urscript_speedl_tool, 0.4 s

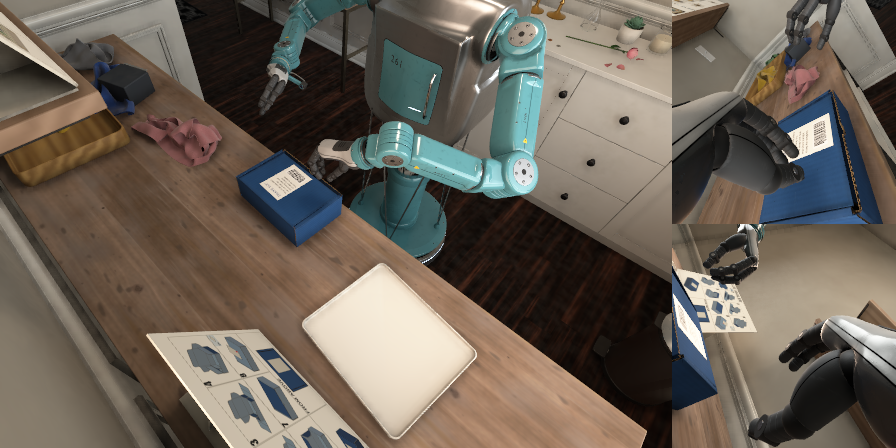R -179 612 858, -45 52 -73, 26 -70 -66, 70, tips 15 4 124, 21 89 126, 4 89 125. L -6 624 622, -24 97 11, 87 26 -42, 8, tips 15 -36 125, 21 -58 125, 4 -58 125. Base. Camera 1575, 2 80 60, 100 -3 0

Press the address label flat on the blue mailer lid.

speedl(in_tool([0.000, 0.000, 0.000, 0.00, 0.00, 0.00]), a=5) # right
rq_move(69) # right
set_thumb([0.000, 0.000, 0.000]) # right
set_index([0.000, 0.000, 0.000]) # right
set_middle([0.000, 0.000, 0.000]) # right
speedl(in_tool([-0.040, 0.152, -0.125, 0.00, 0.00, 0.00]), a=5) # left
rq_move(177) # left
set_thumb([-0.002, 0.032, -0.001]) # left
set_index([0.000, -0.033, 0.000]) # left
set_middle([0.000, -0.034, -0.001]) # left
set_base([0.000, 0.000, 0.000])
